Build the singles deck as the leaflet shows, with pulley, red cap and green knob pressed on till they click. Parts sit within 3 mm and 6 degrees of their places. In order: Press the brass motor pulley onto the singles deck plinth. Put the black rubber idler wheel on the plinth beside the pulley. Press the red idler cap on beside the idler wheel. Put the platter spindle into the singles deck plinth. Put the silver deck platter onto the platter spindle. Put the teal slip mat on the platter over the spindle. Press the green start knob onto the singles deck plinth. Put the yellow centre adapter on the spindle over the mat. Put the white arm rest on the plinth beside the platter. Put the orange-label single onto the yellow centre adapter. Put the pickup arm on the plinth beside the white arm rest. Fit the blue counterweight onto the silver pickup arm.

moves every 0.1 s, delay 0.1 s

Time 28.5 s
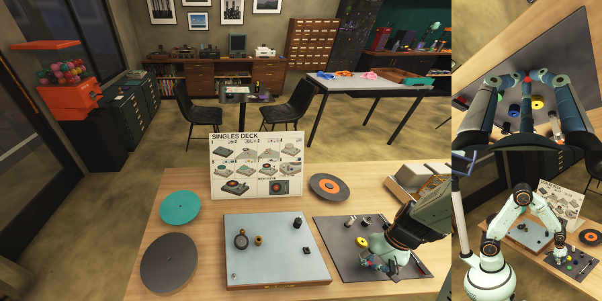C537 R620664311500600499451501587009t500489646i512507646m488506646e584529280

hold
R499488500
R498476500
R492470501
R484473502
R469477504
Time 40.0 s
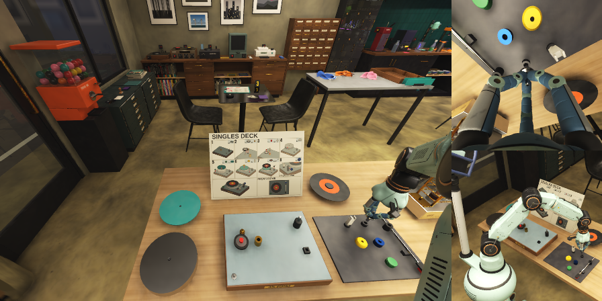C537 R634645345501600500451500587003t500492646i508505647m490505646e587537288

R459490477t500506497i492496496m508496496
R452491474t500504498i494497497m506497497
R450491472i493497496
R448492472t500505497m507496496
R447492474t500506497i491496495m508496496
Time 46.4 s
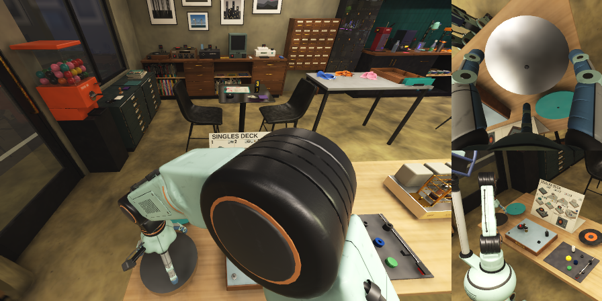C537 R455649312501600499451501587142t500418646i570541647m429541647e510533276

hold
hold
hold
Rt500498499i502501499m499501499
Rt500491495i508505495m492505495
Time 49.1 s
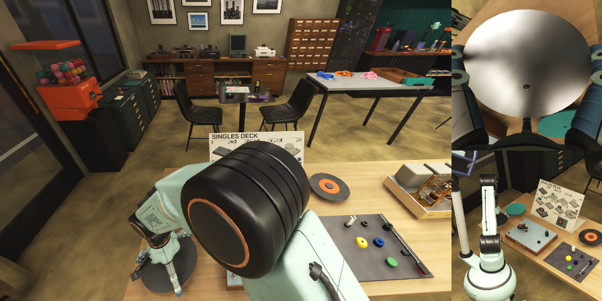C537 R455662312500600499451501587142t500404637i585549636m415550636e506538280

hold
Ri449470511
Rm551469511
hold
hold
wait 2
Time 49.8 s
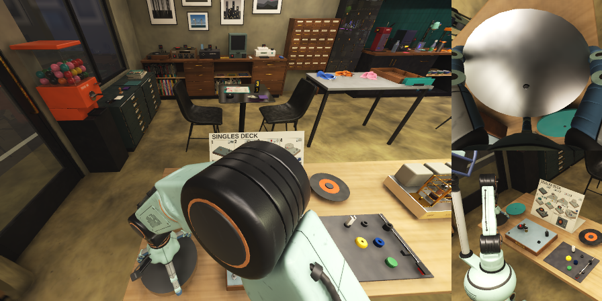C537 R455662312500600500451500587142t500405637i582548637m418548637e506538279

R500500500
R500499500
R500498500
R500496500
R500494500
R500494500
hold
R500497500t500539511i451470511m550469511
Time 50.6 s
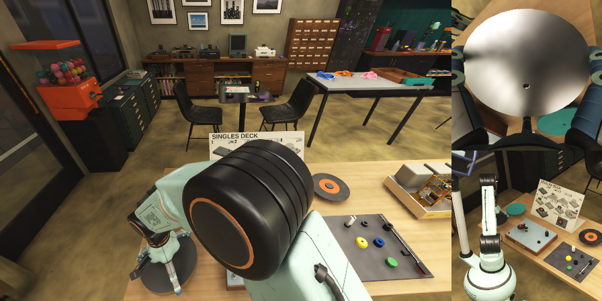C537 R455660312500600499451500587142t500405637i582548637m418548637e507537279

hold
R500496500
hold
hold
R500490500
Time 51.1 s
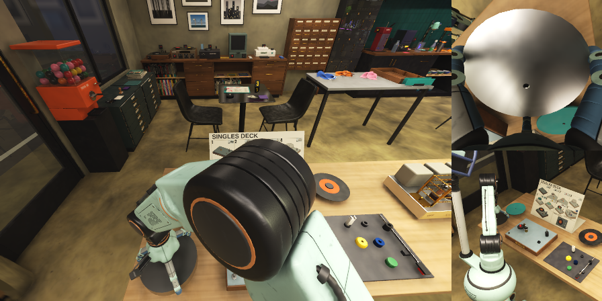C537 R455660312500600499451500587142t500405637i582548637m418548637e507537279

R500482500
R500478499
R501478499
R501478500
R503480501i452470511m549468511
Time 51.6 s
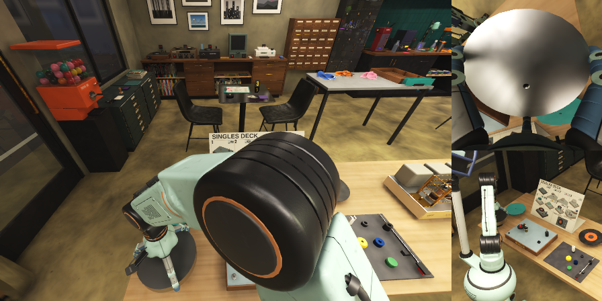C537 R455650312500600500451500587142t500405637i582548637m417548637e511532276

R508482502
R514484502
R522486503
R529488505
R537489507
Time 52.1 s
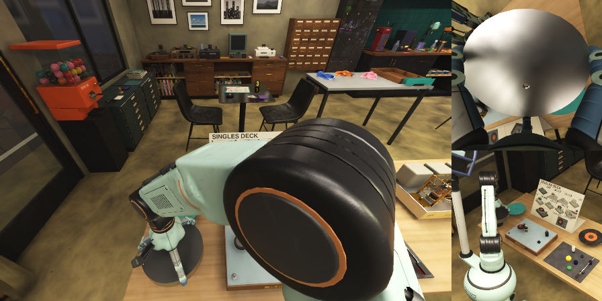C537 R465642313500600500451500587142t500405637i582548637m417548637e519526273

R541491507
R543492507
R543492507
R543491507
R543491508
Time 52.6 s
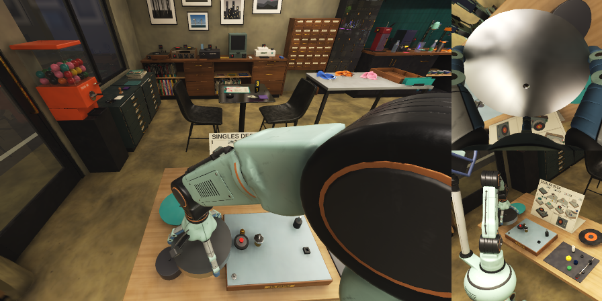C537 R487638317499600500451500587142t500405637i582548637m417548637e533520269

R543492508
R544492508t500540511i453469511m549468511
R543492507
R543492507
R543493507
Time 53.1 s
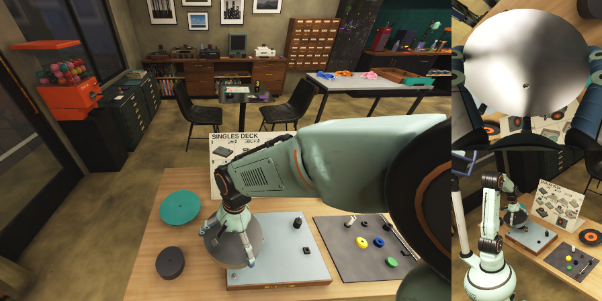C537 R511635321499600500451500587142t500405637i582547637m417548637e543516264

R541496507
R536504506
R529512505499500499500
R517517503
R506517501
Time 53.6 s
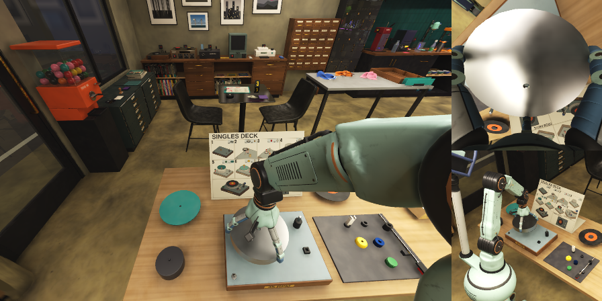C537 R528639324500600499451501587142t500405637i582547637m417548637e546517266

R501510500
hold
hold
hold
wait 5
R500504500
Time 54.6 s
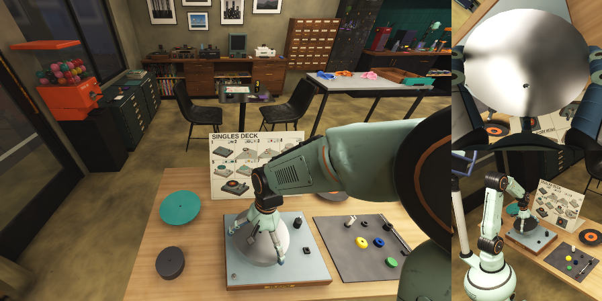C537 R528642324500600499451501587142t500405637i582547637m417548637e546517268

R500510500i454469511m548467511
R500513500
R500512500
R500512499
R500511499
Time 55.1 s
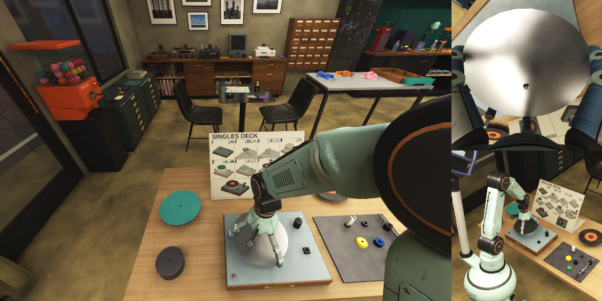C537 R528648324500600499451501587142t500405637i582547637m417547637e545520273

R500506500
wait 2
R500502500t499531510i466477512m536475512
Rt500510505i489492507m512492507
Rt500499500i501501500m499501500
R500499499t500498498i502502499m497502499
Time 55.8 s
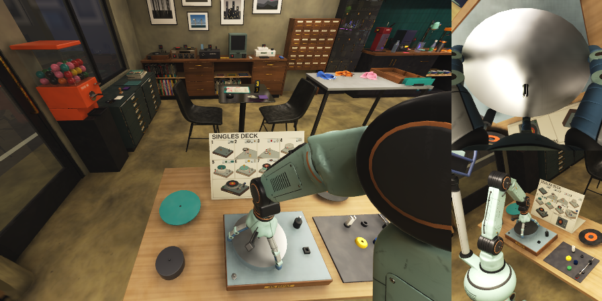C537 R528651324500600499451501587142t500403636i584548637m416548636e544521275

R500488499t500497497i504502498m496502498
R499475500t500496497i502501499m498501499
R492473504t500492493i507504495m494504495
R482479510t500494495i504503497m496503497
R469489518500500500500t500497498
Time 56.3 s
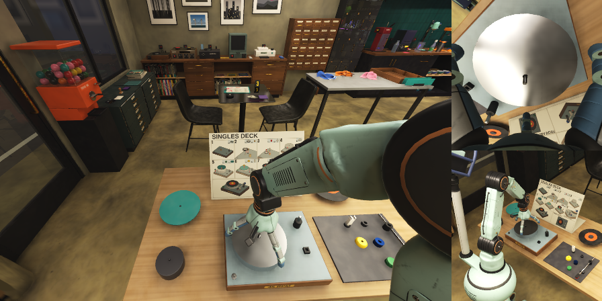C537 R525642326500600499451501587142t500396630i590552633m410552633e544518269

R457497524
R450501527
R446502529
R446503529501500501500
R446503529i501500499
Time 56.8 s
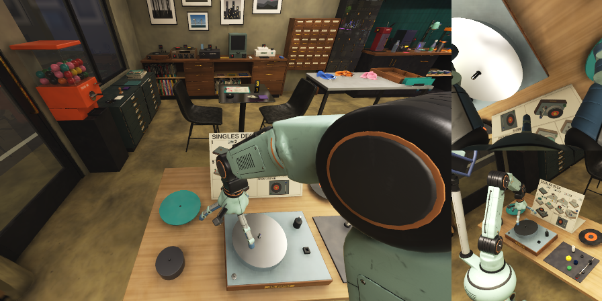C537 R500640339501600499451501587142t500394630i591553632m408553632e532527282

R446503529
R446503530
R445503530
R447503529
R451505527
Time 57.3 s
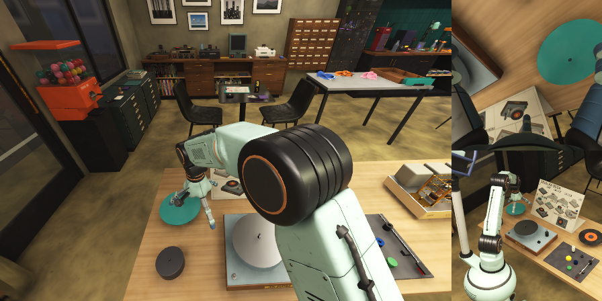C537 R468642356500600499451501587142t500394630i591552632m408553632e516544294

R456507525
R466512519
R478517513
R488521507
R496522502
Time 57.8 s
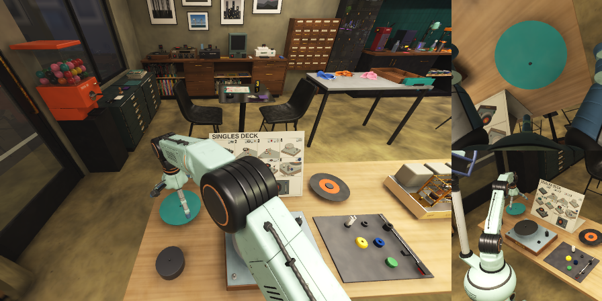C537 R452648365500600499451501587142t500394630i591552632m408553632e505563301

R500514500
R501504500501500500500
hold
hold
hold
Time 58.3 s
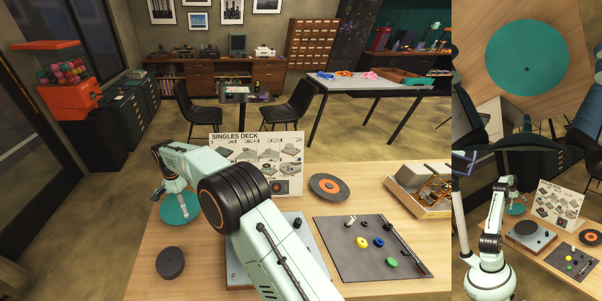C537 R452653366500600500451500587142t500394630i591552632m408553632e504564302

R500511500
R501521501500500501500
R501524501
R500521500t500506505i495497503m504498502
R500513500
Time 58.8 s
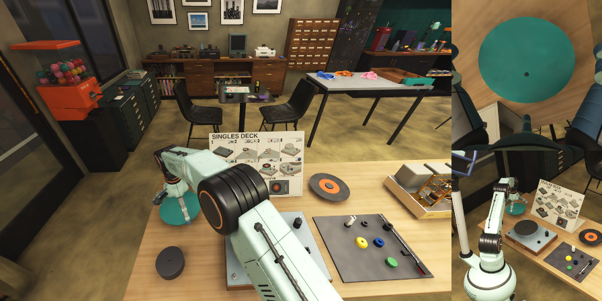C537 R452661366499600500451500587142t500394630i591552632m408553632e503568303

R500505500t500506504i495498503m504498502
Rt500505504i495498504m504497503
Ri495498504m505497504
Rt500503503i496497504
Rt500504503i496497504m504498504
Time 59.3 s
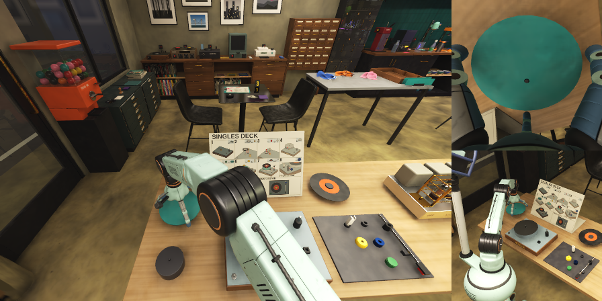C537 R452663366499600500451500587142t500403637i583548637m415549636e503569303

Rt500505503i496497503m504498503
Rt500505504i495497504m504498504
Rt500504503i495497504m505497504
Rt500499499i499500500m505497503
Rt500502501i496498502
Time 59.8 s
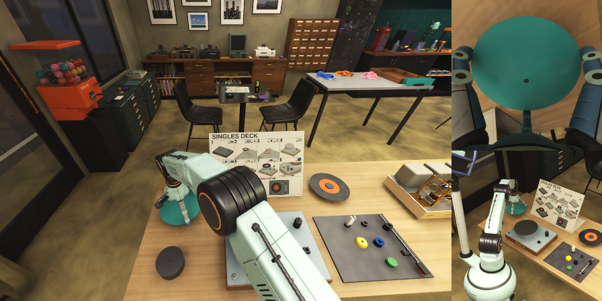C537 R452663366499600500451499587142t500407641i580546641m420546641e503568304

Rt500506502i491495504m508496503
R500499500t500508504i489494505m508495504
R500489500i490494505
R501478499
R508473496
R516475491
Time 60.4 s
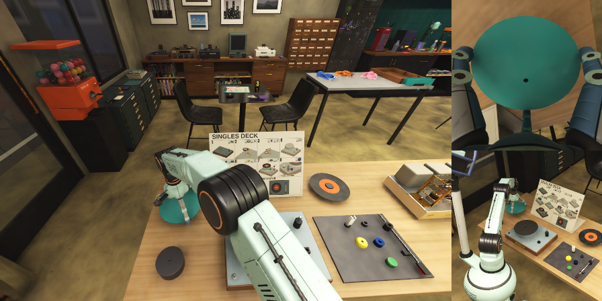C537 R453657365499600500451499587142t500408641i579545641m421545641e505563302

R528479485
R538483480
R546485476
R548487473
R550487472
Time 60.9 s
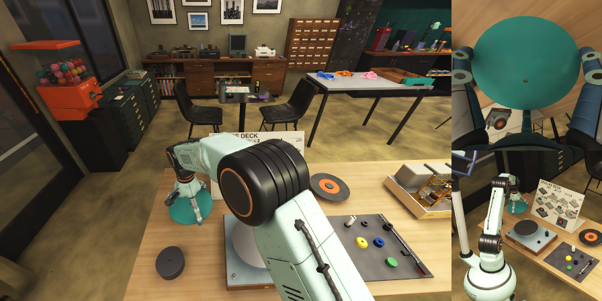C537 R471647355499600501451499587142t500408641i579545641m421545641e519541293

R549488473
R550488473
R551488472i492493504
R550487473
R550487473
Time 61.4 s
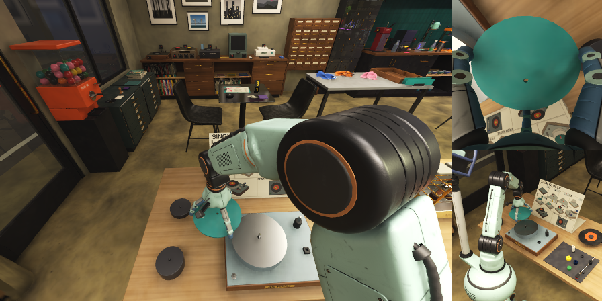C537 R498641340498600501451499587142t500408641i579545641m421545641e535525279

R550488473
R548489474
R542493477
R535499481
R522508489
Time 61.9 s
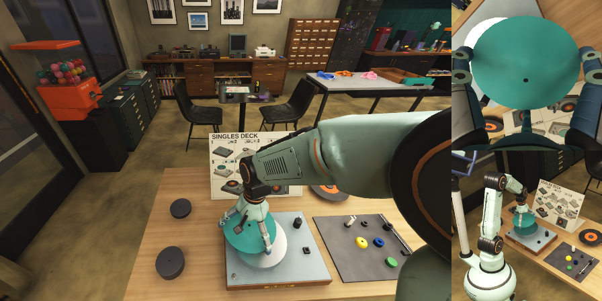C537 R523636326498600501451499587142t500408640i579545641m421545641e546516265

R511514495
R504512498
hold
hold
hold
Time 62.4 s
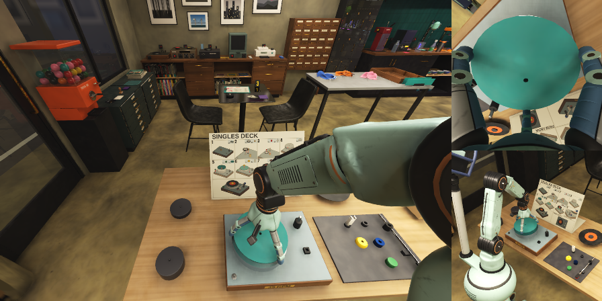C537 R528640324499600500451499587142t500408640i579545641m421545641e547516266

hold
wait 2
R501504501m506496504
R501509502
R500512502
R500511500
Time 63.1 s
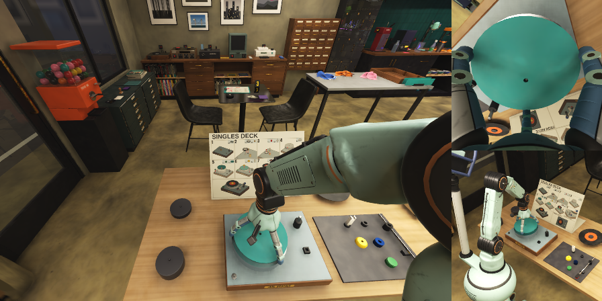C537 R528643324499600500451499587142t500408640i579545641m421545641e546518269

R500506500
hold
hold
hold
R500501500t500506503i494495504m504497502
Rt500502501i498498501m501499501
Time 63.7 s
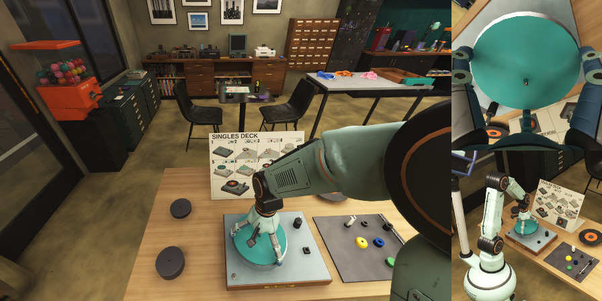C537 R528645325499600500451499587142t500408640i579545641m421545641e546518270

Rt500499499i501501499m499501499
R500498500t500497498i503502498m497502498
R500487500t500495496i504502496m496502496
R502474500t500501501i501501499m506497504
R511472499500498500500t500502501m512493507
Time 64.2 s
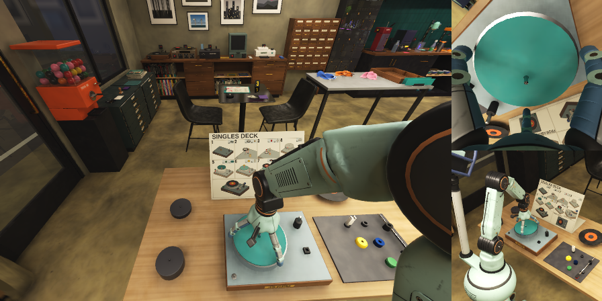C537 R528642324499600500451499587142t500404638i582547638m418547639e547516266

R523477498500496500500t500501501i502502499m511494507
R539488496499493500500m511494504
R552497495499491500500m509495502
R559502494500490499500m512493501
R561505493500489499500m510494500
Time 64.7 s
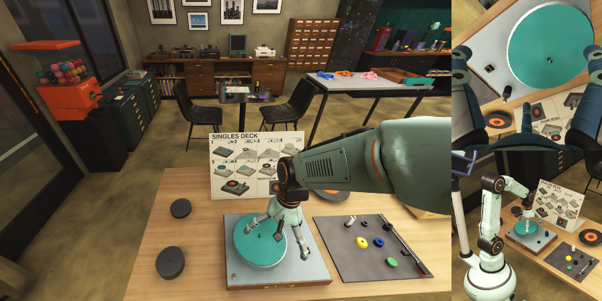C537 R547634323499600500441499581142t500405639i584548637m435538647e552514258

R562506493500489499500m509495500
R562506493500489499500m509495500
R563506493500489499500m510495500
R564506493500489499500m509495500
R564506492499489499500m509494500
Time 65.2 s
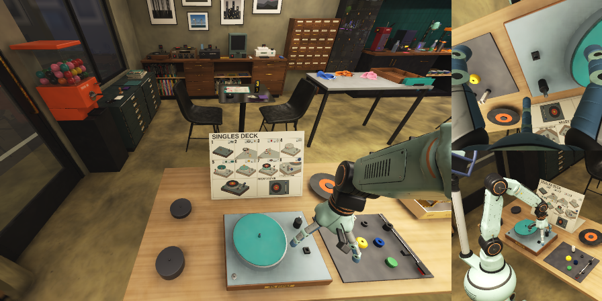C537 R581637319498600500425499567142t500405639i584548637m450529647e559515262

R562506493499489499500m510494500
R562506493500489499500m510494500
R562506493500489498500m510494500
R563506493500489498500m511494500
R561507493500489499500m511494500
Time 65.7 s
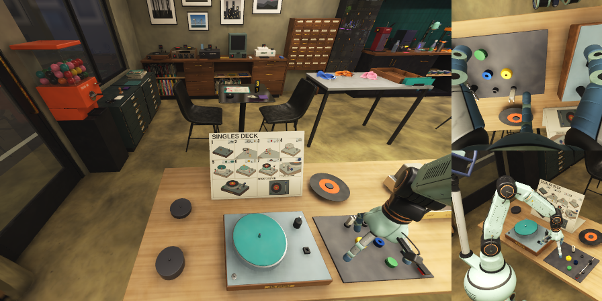C537 R614640315499600500413499550140t500405639i584548637m464521647e573520269

R553510494500490499500t500512506i497498502m502499499
R543514495500491499500t500522509i491495505m504498498
R529521497t500524507i490494508m504498500
R518526498t500518503i491495507m504498501
R508527500t500512500i492496505m503498501
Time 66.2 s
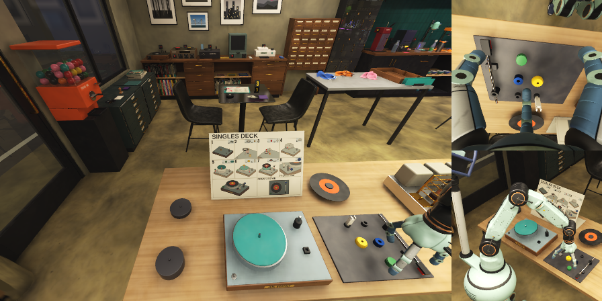C537 R637647313499600500407499537113t500427647i577544643m472516646e588528275

R502523500500500499500t500509499i489494503
R500514500t500508499i489494501
Rt500509500i489494501
Rt500510500i490494500
Rt500510500i490494500
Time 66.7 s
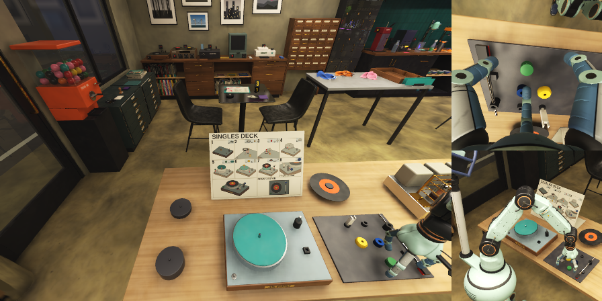C537 R638655313500600500407500537089t500443647i561535647m475515647e590531277

Rt500509500i491494500
Rt500510500i490494500
Rt500512500i490494500
Rt500512500i490494500
Rt500512500i490494500
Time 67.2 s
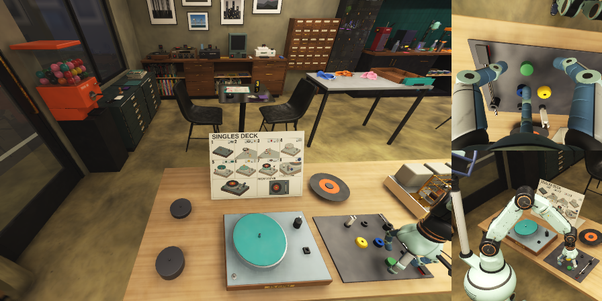C537 R638655313500600500407500537066t500460647i546526647m475515647e590530277

Rt500505500i490494500
Rt500505500i490494500
Rt500503500i489494500
Rt500503500i489494500
Rt500504499i496498499m505497498
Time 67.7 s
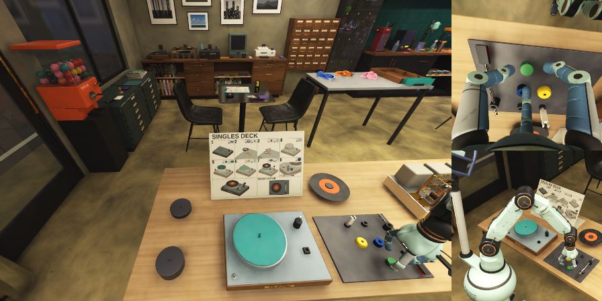C537 R638655313500600500407500537048t500470647i531518647m475515647e590530277

Rt500501500i497498500m501500500
Ri498499500m499500500
hold
R500504500i498499500
R500512499
R500518499500499500500
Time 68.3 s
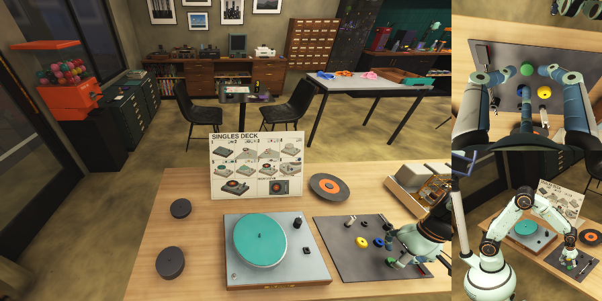C537 R638656313500600500407500537042t500471646i526515647m475514647e591532278

R500518499
R500513500t500505500i495497500m504498500
R499507500
Rt500505500m504498500
R500500500t500505500i495497500m504498500
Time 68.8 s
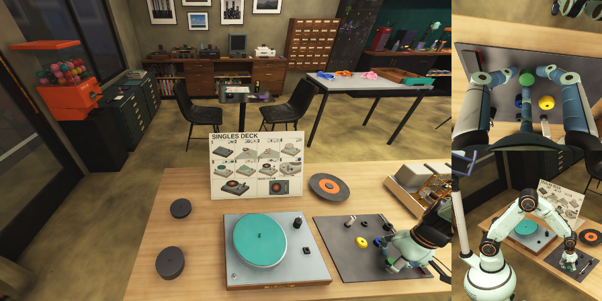C537 R638663312500600500407500536034t500476646i521512647m478513647e594534280

Rt500505500i495497500m504498500
Rt500505500i495497500m504498500
Rt500505500i495497500m504498500
Rt500502499i497498498m503499499
Rt500505497i492495495m508496496
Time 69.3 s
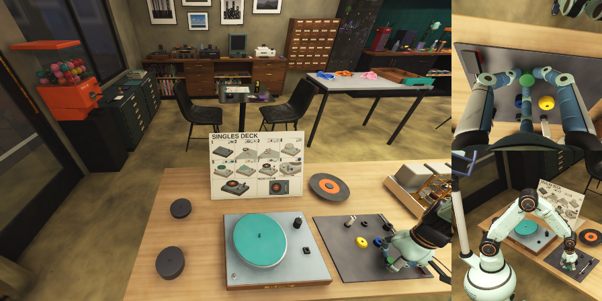C537 R638663312500600500407500536025t500481647i517510648m481511647e594534280

Rt500509495i487492492m513493493
Rt500511495i486492493m514492493
R499495500
R496483499
R488477499
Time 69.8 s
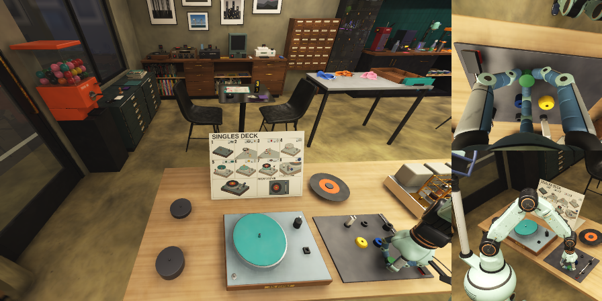C537 R638662312500600500407500536022t500482646i516509646m482510646e592532279

R473480497
R458486496
R447487495
R441488494
R437488494
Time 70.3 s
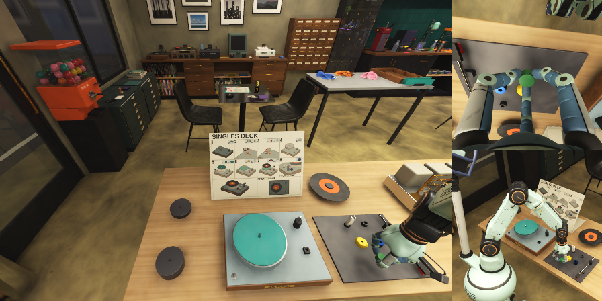C537 R618652310500600500407500536022t500482646i516509646m482510646e576522272

R436487494
R437487494
R438488494
R437488494
R437488494
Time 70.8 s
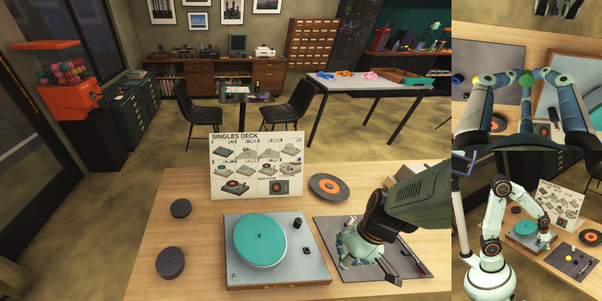C537 R584646307501600500407501536022t500482646i516509646m482510646e558514259

R437488494
R436488494500500501500
R437488494
R438487494i488491494
R436487494
